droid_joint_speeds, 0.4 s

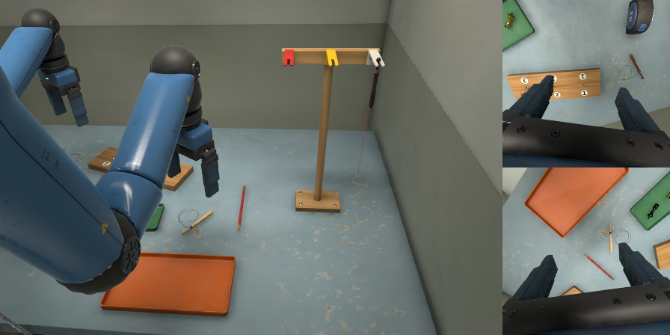R joints -27 14 100 0 -114 27, 459 -19 202, 0 0 -100, 0 100 0, 94. L joints 29 16 96 0 -113 -29, 468 434 201, 0 0 -100, 0 100 0, 94. Torso joints 789. Base. Camera 63 -501 661, 63 52 -58, 62 -78 -3

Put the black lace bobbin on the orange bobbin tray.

[0.05, -0.04, 0.09, -0.04, 0.04, -0.09, 0.00, 0.02, 0.00, 0.00, 0.01, 0.00, -0.02, 0.00, 0.000, 0.000, -0.001, 0.001]
